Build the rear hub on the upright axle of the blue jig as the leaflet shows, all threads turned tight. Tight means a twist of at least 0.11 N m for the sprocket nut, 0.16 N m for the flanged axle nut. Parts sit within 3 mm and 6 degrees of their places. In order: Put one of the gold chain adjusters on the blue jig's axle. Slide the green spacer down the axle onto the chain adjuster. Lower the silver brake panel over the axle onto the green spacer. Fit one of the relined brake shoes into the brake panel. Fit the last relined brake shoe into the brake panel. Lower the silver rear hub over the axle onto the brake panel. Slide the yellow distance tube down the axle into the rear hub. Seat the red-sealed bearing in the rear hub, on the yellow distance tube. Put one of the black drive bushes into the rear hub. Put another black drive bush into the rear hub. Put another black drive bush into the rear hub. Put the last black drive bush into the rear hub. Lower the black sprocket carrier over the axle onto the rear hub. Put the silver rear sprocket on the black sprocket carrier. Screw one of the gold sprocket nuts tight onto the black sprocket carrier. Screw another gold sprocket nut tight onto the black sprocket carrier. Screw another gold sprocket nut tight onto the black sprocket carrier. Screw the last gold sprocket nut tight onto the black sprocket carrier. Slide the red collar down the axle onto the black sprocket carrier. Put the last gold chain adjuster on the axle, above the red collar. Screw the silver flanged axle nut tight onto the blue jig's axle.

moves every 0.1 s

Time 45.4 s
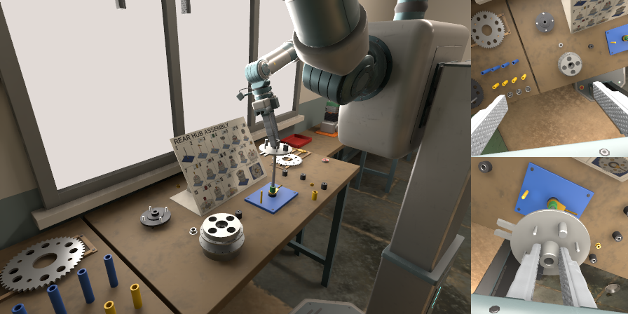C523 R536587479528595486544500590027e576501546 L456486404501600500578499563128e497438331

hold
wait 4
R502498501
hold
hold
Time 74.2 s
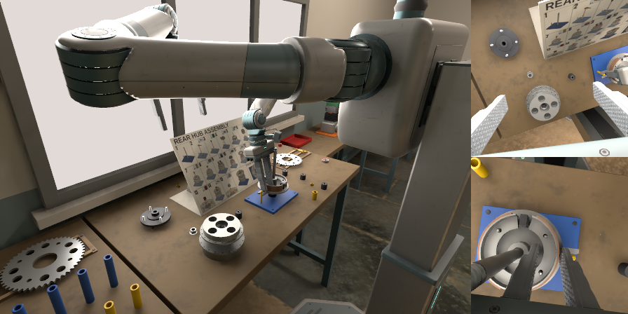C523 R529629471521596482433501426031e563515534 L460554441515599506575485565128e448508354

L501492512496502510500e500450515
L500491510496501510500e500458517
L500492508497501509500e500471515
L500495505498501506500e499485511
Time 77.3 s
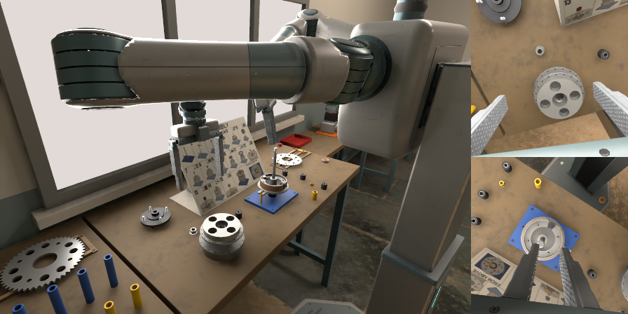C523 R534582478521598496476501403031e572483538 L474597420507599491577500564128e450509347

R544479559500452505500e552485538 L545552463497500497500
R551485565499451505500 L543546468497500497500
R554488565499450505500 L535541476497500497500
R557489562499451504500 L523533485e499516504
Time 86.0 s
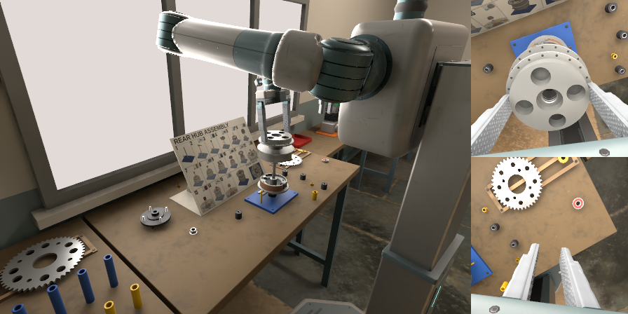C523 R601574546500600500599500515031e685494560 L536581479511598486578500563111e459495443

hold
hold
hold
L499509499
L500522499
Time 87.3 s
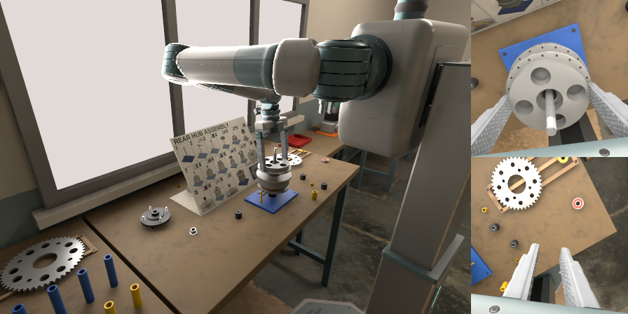C523 R601574546500600500599501515031e685494560 L536609479511598486578500563111e460515447

L500508498e500506500
hold
hold
hold
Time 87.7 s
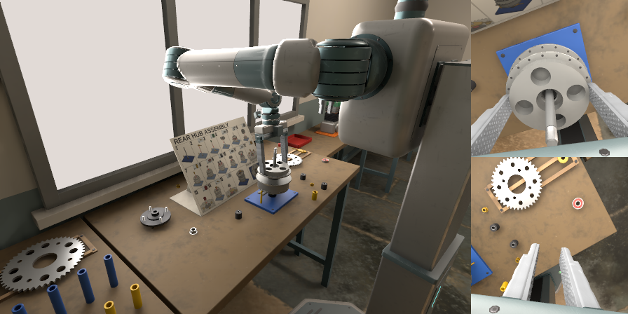C523 R601574546500600500599501515031e685494560 L536612479511598486578500563111e460516447

hold
L500500499500500500517
hold
hold
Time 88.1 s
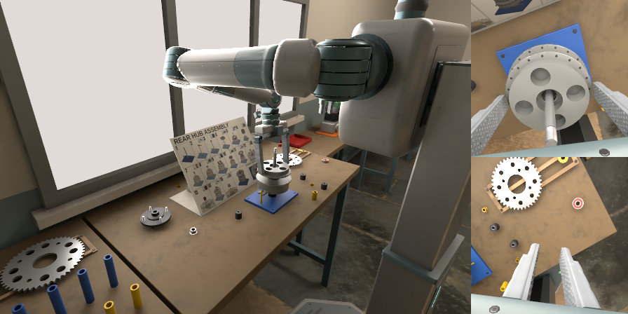C523 R601574546500600500599501515031e685494560 L536612479511598486578500563128e460516447

hold
L501498498
L502489498501500500500
L506477498
L515462498502500502500
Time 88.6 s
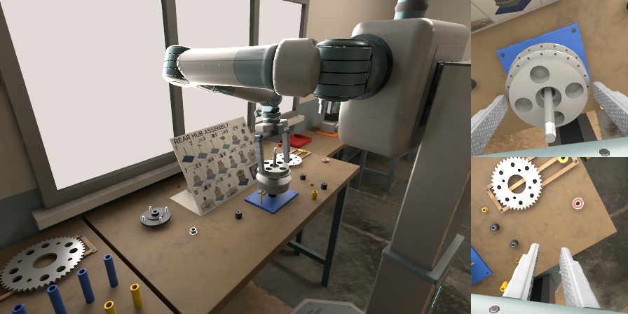C523 R601574546500600500599500515031e685494560 L537609479511598487578500563128e460515447

L527454496503500503500
L537458495504500503500
L543470493504500503460e527477533
L550491492504500503460
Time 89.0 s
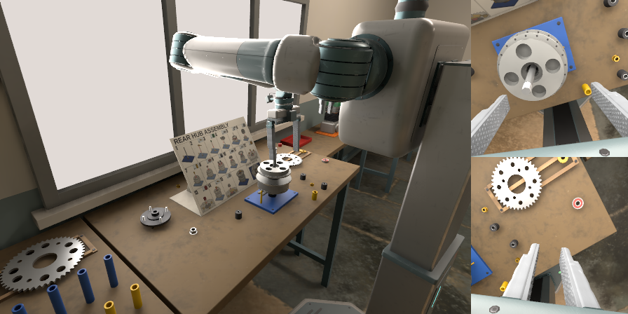C523 R602574546500600500599500515031e685494560 L547596478508599491578500563107e466506455

L555511491504500503460
L556532491504500503460
L553547494504500503475
L548557497504500503500
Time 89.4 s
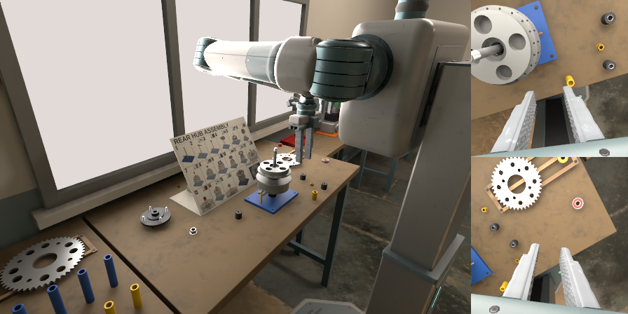C523 R602574546500600500599500515031e684494560 L564604476503600495578501563042e482512471

L542561499504500502500
L533558500504500502500
L523551500e530542512
L513538500503500501500
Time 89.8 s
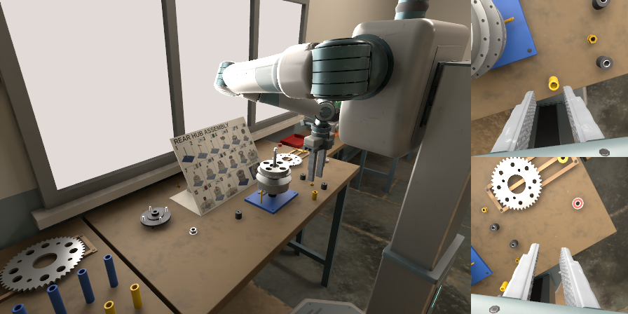C523 R601574546500600500599501515031e684494560 L576623476500600498578501563042e496529479

L506526499
L502514498
hold
L500501499
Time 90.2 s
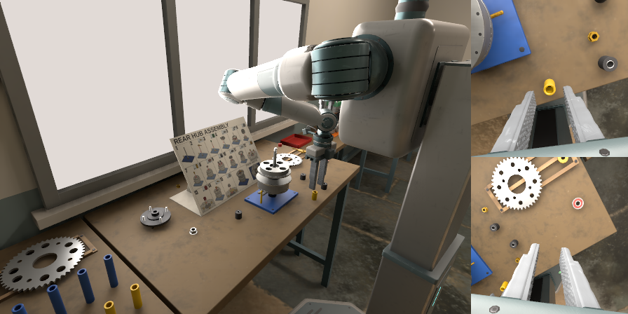C523 R601574546500600500599501515031e684494560 L578630476500600500578500563042e498534480

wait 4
L499499499
hold
hold
hold
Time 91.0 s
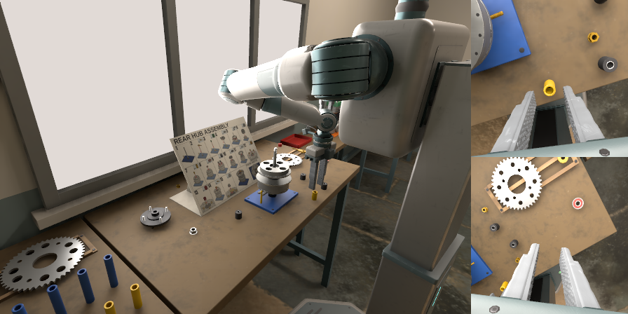C523 R601574546500600500599501515031e684494560 L578630476500600500578500563042e498534479

L500507499
L500514499
L500519498
L500518498
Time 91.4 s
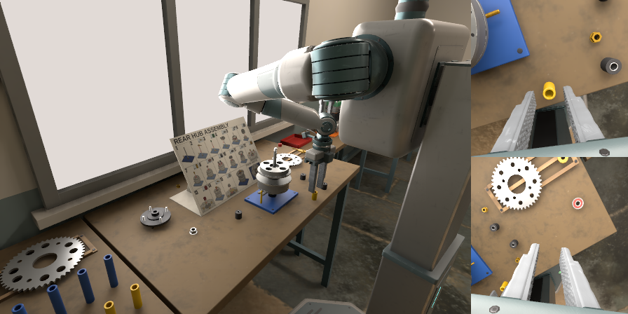C523 R601574546500600500599501515031e684494560 L578634476500600500578500563042e498537479

L500512498
hold
hold
hold
L500500498500500500460
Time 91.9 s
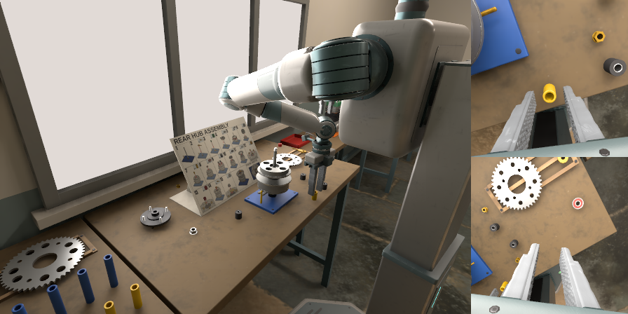C523 R601574546500600500599501515031e684494560 L578637476500600500578500563042e499540478

L500500498500500500460
L500500499500500500467
hold
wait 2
L498489499500503500500
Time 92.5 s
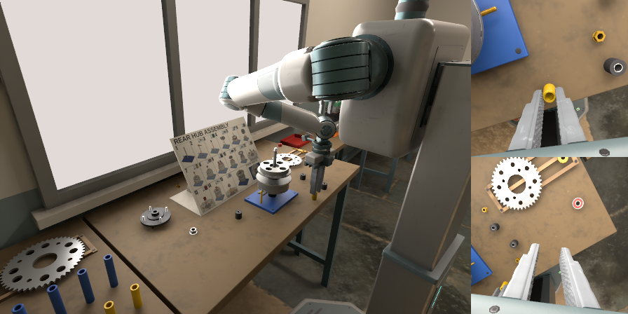C523 R601574546500600500599501515031e684494560 L578637476500600500578500563019e499540478

L494476499500507500500
L483458500500516500500e484454501
L471445501500525500500e475436496
Re499500500 L462436502500533500500e468421490
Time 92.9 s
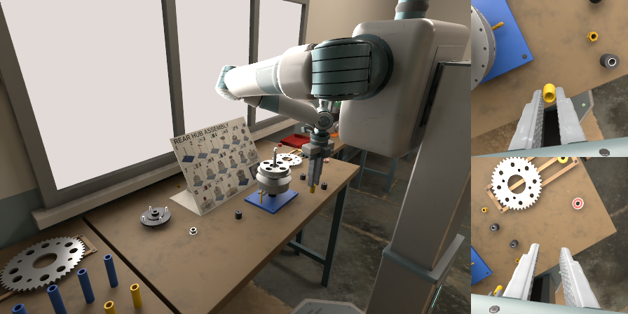C523 R601574546499600500599501515031e684494560 L573626477500600500586500551019e495528479

L458432502500536500500e466416481
L458430503500537500500
L459429503500537501500
L457431503500537501500
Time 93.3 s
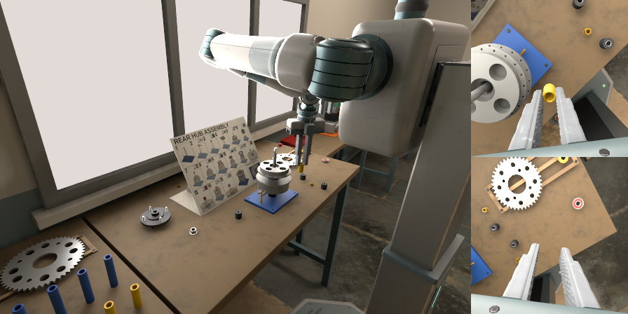C523 R601574546500600500599501515031e684493560 L560604478500600500599500512019e483501471

L456434502500537501500
L456442502500533501500
L460452502500528500500
L469466501500520500500
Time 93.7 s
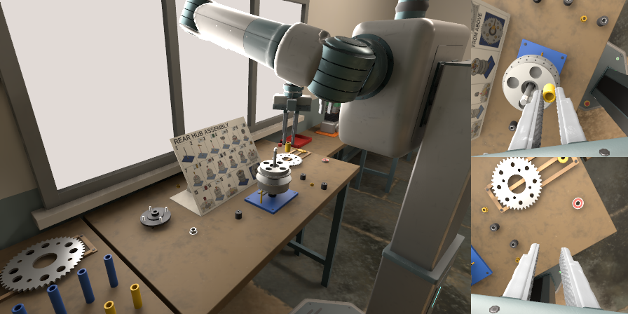C523 R601574546499600500599501515031e684493560 L546584480500600500597500474019e472482456

L479478501500512500500
L489488500500506501500
hold
hold
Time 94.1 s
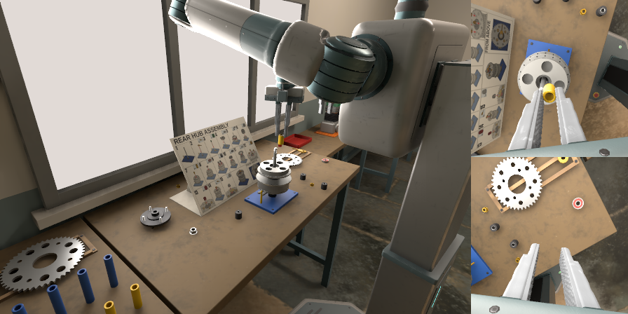C523 R601574546500600500599501515031e685493560 L540579480500600500593500464019e469478449

hold
hold
hold
hold
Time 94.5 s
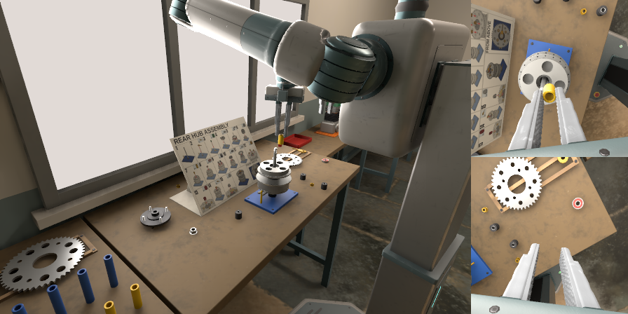C523 R601574546500600500599501515031e684493560 L540578480500600500593500464019e469478449

hold
L500500498
hold
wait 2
L492502496
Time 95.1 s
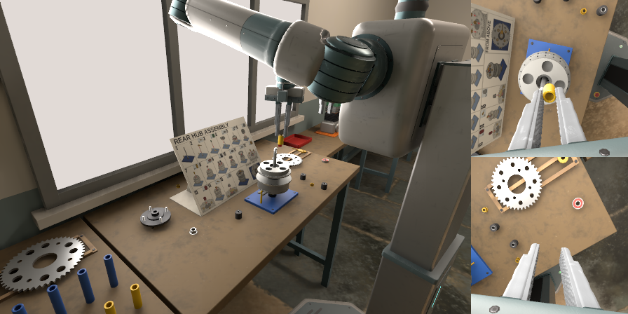C523 R601574546500600500599501515031e685493560 L540579480500600500593500464019e468478449

L485504495
L484508494
L490510495
L496512497
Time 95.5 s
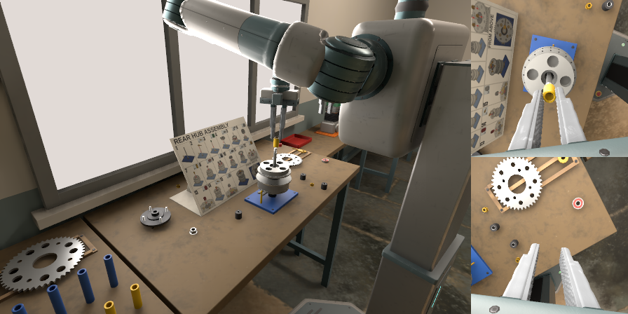C523 R601574546500600500599500515031e684493560 L536581479500600500593500464019e465481446

L499511499
R501499499 L500508499
hold
hold
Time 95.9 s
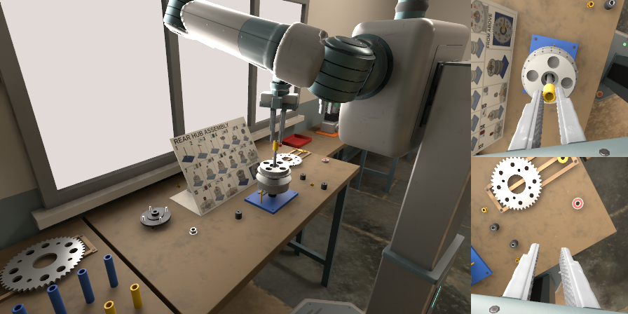C523 R602574546499600500599501515031e685493560 L536584479500600500593500464019e465483447

hold
hold
hold
L501512499
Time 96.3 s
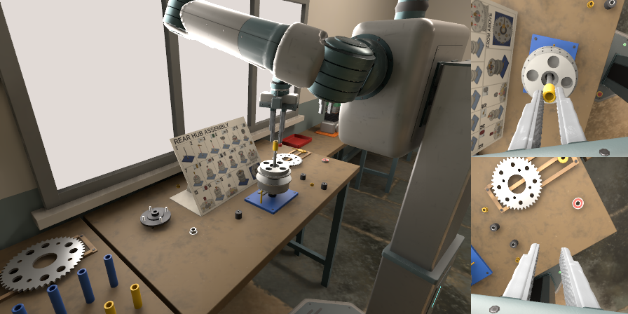C523 R601574546500600500599501515031e685493560 L536584479500600500593500464019e465483447

L501526499
L500539498e500530512
L500545499e499534512
L500545499e500535511
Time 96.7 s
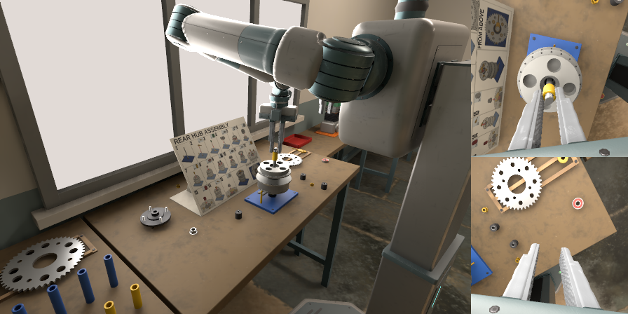C523 R601574546500600500599501515031e685493560 L536597479500600500593500464019e465491450

L500542498500500500500e499534509
L500533498e500527507
L500523498
L500513499
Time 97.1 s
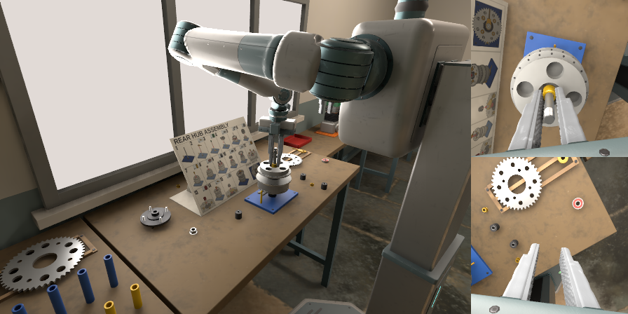C523 R601574546500600500599501515031e685493560 L536608479500600500593500464019e465500453

hold
hold
hold
L500499498500500500513
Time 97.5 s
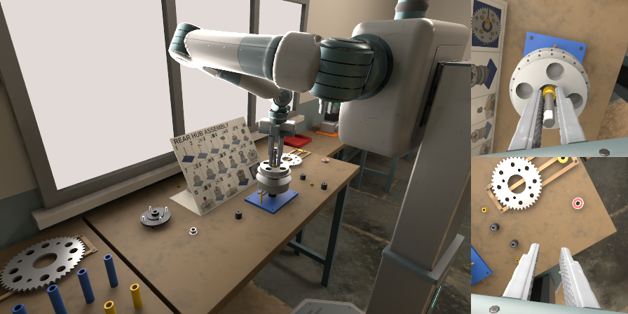C523 R601574546500600500599501515031e685493560 L536608479500600500593500464021e465502454

hold
hold
hold
R500500499500500500526 L500498498
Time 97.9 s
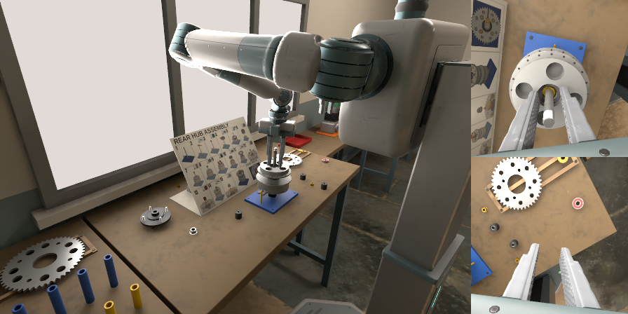C523 R601574546500600500599501515032e685493560 L536608479500600500593500464032e465502454

R503509502 L500488498
R506520507 L499474498
R512538514 L497454498500499500500
R516552520 L493438496500497500500
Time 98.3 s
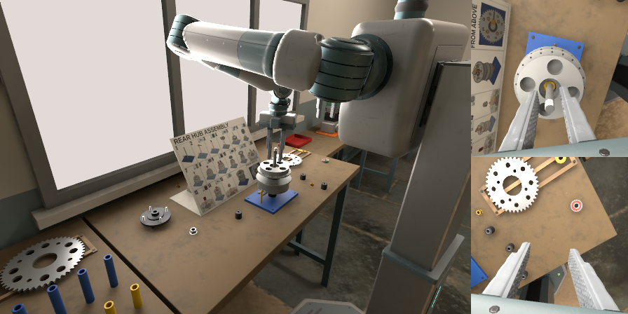C523 R604582549500600499599500515057e686497560 L535599479500600500593500464032e465497452

R520563524 L486428492500488500500e489443463
R521568526 L477426487500478500500e487443451
R522570526 L464432481500471500500e481451436
R521570526 L454440475500468500500e477462424
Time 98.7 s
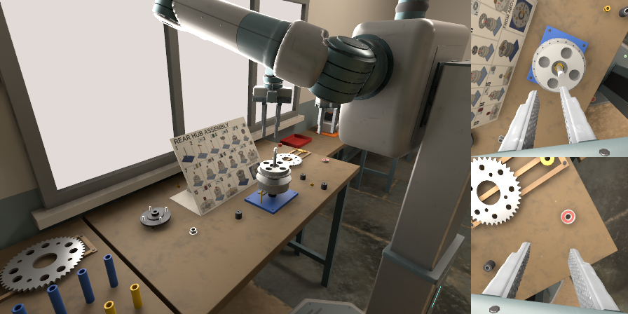C523 R611604558500600499599501515057e690507559 L527576475500600500599500487032e461478438

R521570527 L443455468500467499500e475478415
R521569526 L437469463500467500500
R518563522 L433487459499467500500
R513555516e494526502 L432501457499466500500
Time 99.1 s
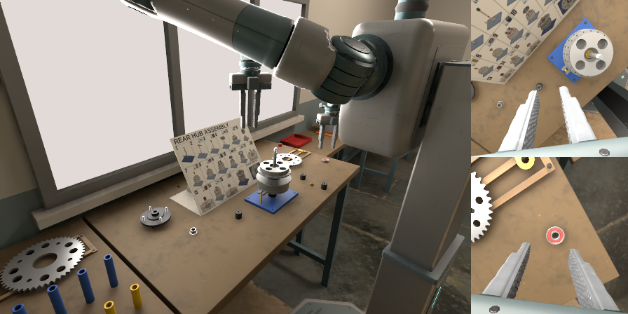C523 R617626567500600499599500515057e690515559 L507566464500600500597500524032e452473408

R508541509 L432511457499467500500
R504528504 L433516458500470500500e489529419
R501514501 L439516462500475501500
L447515468500480501500
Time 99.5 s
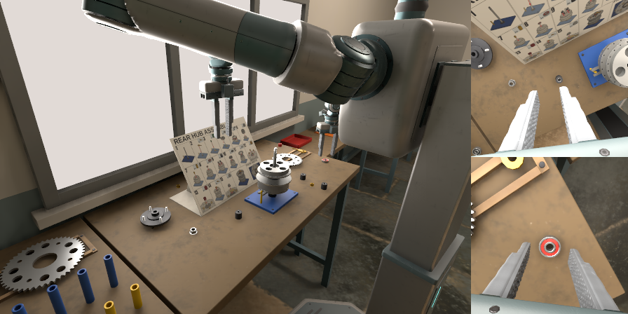C523 R618636568500600499599500515057e689520560 L486571452501600501584499554032e447482380

L461511476499487501500
L474508485499492501500
L487504492
hold
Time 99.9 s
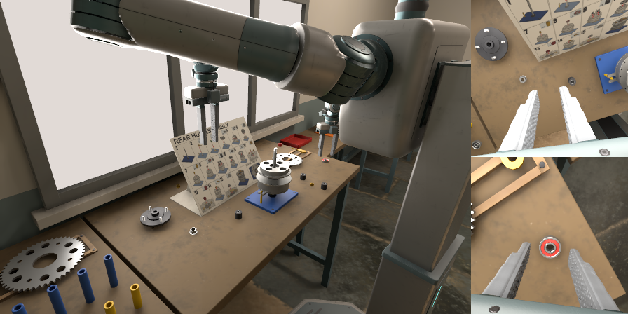C523 R618636568500600499599500515057e689520560 L477574447501600500578499562032e447488369

L499500498
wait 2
L500499499
hold
L500499500
L501498500
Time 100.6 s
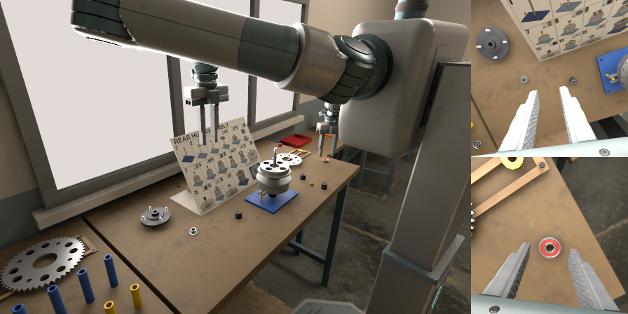C523 R618636568500600499599501515057e688520560 L477574447500600500578500562032e447488369

hold
hold
hold
R501507499
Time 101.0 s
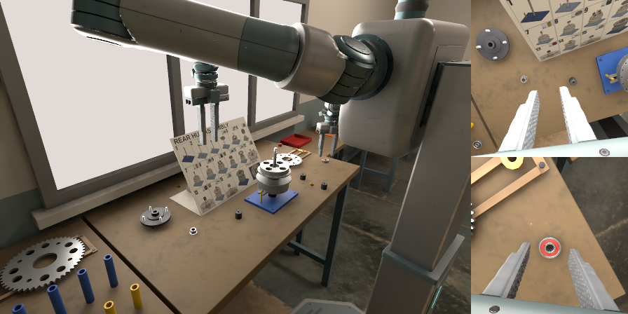C523 R618636568500600499599501515057e689520560 L477573447500600500578500562032e447488369

R501515498
R501520498
R501519498
R501512499
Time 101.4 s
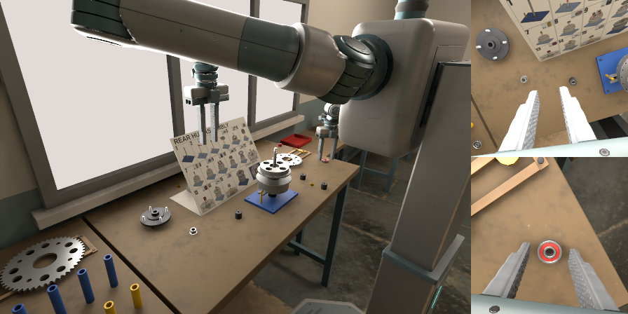C523 R619642568500600499599500515057e687523560 L477573447500600500578500562032e447488369

hold
hold
hold
R500499499501500500460
R500499499501500500460
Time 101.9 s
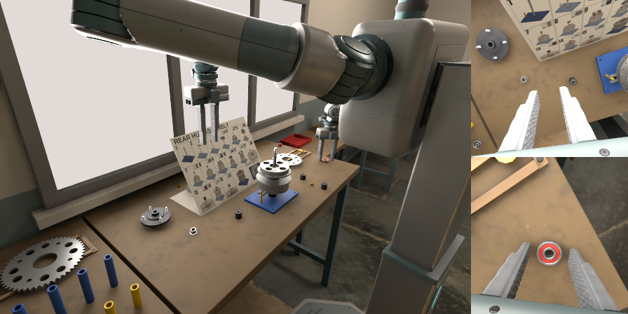C523 R619643568500600500599500515055e686524561 L477573447500600500578500562032e447488369

R500499499500500500460
R500499499500500500490
R500499499500500500490
R500499499500500500490
R501499499
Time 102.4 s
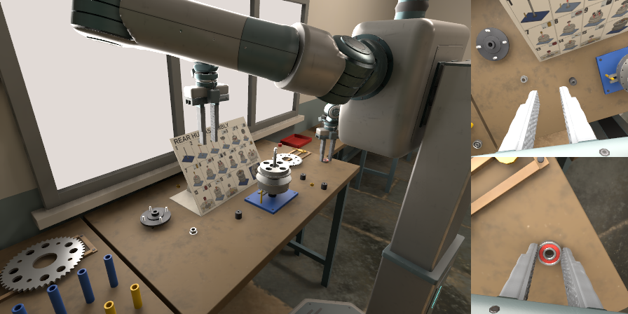C523 R618643568500600500599500515036e686524561 L477573447500600500578500562032e447488369

hold
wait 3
R498488497
R493477492
R481468479
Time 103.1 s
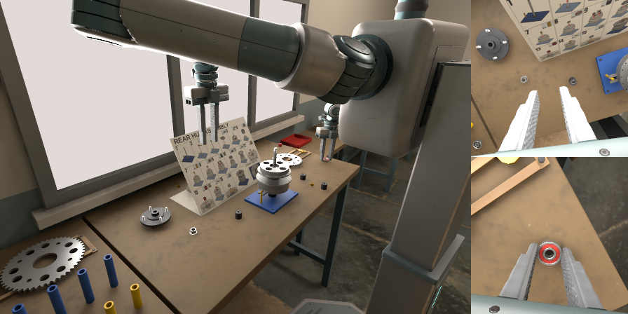C523 R618640568500600500599500515036e687523560 L477573447500600500578500562032e447488369

R469465464e483490508
R457464452e470491513
R451463445e459491516
R448463442e451493517
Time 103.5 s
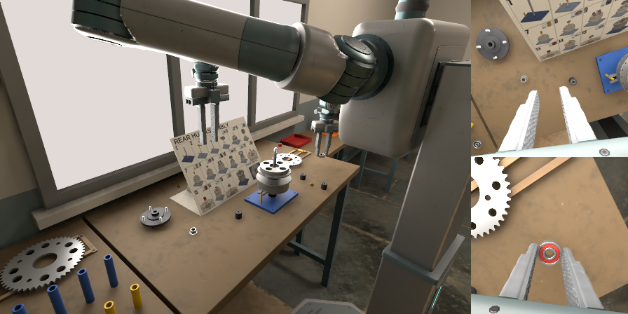C523 R606629555500600500599500515036e680520564 L477573447500600500578500562032e447488369

R448463440e441495516 L500500499
R449463439e436493515
R449463439e428493512
R449463439e423490509
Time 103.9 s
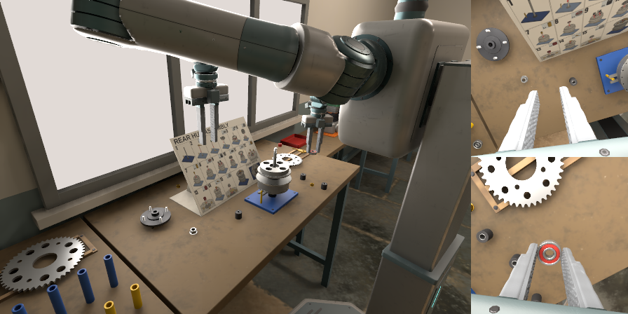C523 R588617536500600500599500515036e660518569 L477573447500600500578500562032e447488370

R449463440e418489504
R448463440e414486499
R448463440
R449464439
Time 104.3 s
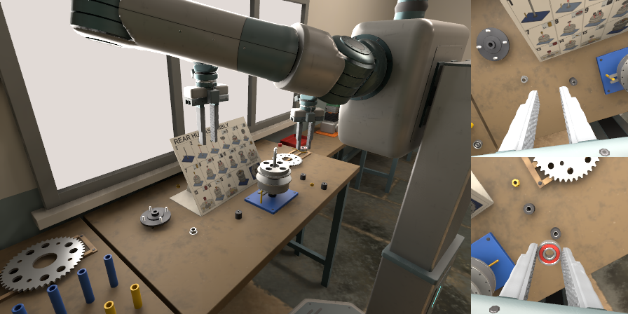C523 R571605516500600500599500515036e632513570 L477574447500600500578500562032e447488369

R449463440
R449463440e416480475
R450464441e420477470
R454467446
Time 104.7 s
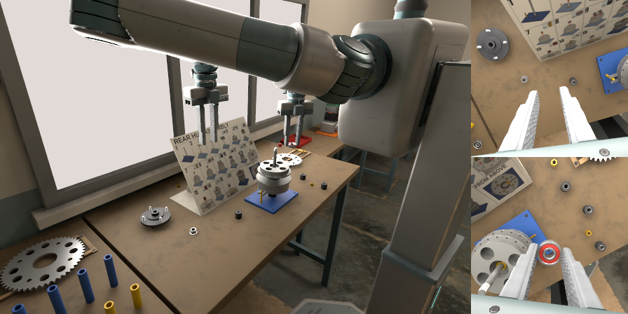C523 R553593497500600500599500515036e603507563 L476573447500600500578500562032e447487370

R461472453
R471478465
R481484477
R492492488
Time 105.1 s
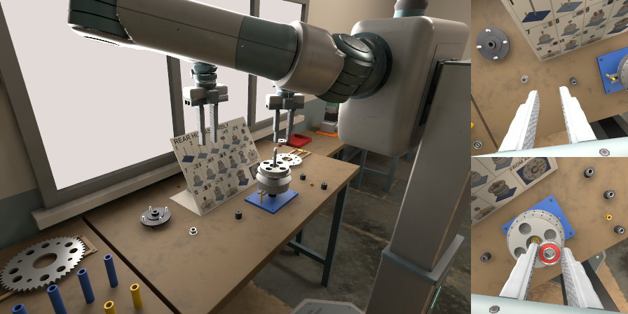C523 R542586484500600500599500515036e587502554 L476574447500600500578500562032e447487370

R497496495
hold
R501499499
hold
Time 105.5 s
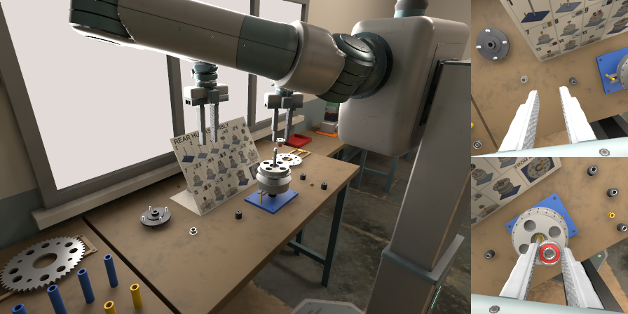C523 R540585483500600500599500515036e586502553 L477573447500600500578500562032e447487370

hold
hold
hold
R503499500
hold
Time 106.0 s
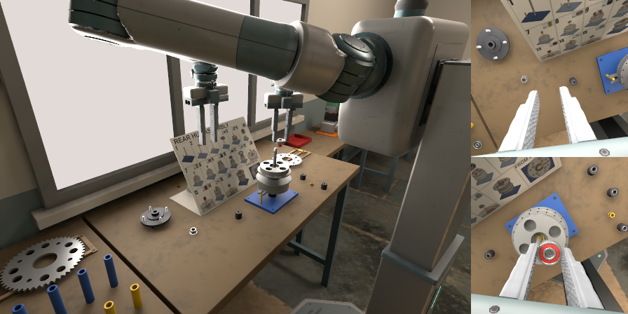C523 R540585483500600500599500515036e586502553 L476573447500600500578500562032e447487370

R503499500
hold
hold
R495500495
R489502489
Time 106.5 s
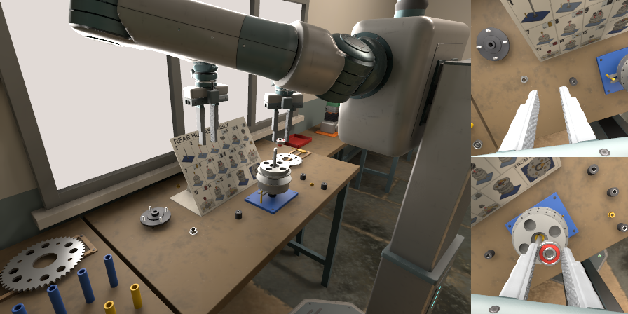C523 R540585482500600500599500515036e586502553 L477573447500600500578500562032e447487370

R486504487
R489506490
R494508494500500501500
R499509498
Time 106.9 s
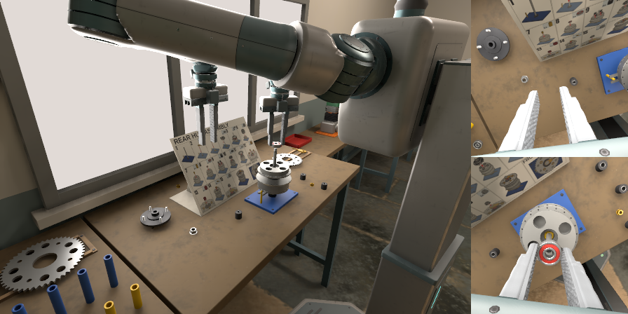C523 R536587479500600500599500515036e581504550 L476574447501600500578500562032e447487370

R501509499
R502509500
hold
hold
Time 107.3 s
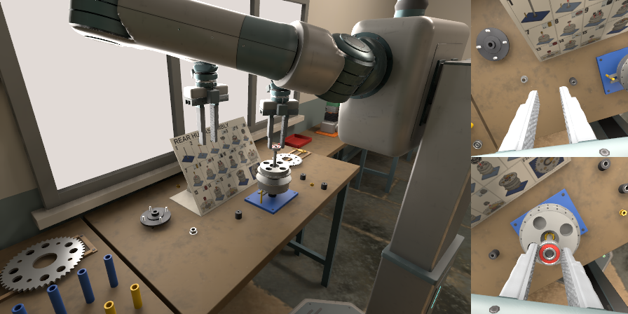C523 R536590479499600500599501515036e580506550 L477573447500600500578500562032e447487370

hold
hold
hold
R502511500
R502523500
